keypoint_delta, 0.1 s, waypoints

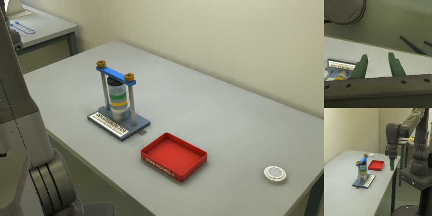R -456 430 875, -1 100 0, -88 -1 47, 44. Camera 668, -2 55 84, 100 4 0

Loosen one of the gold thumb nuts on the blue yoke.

R564490538477499475523500525
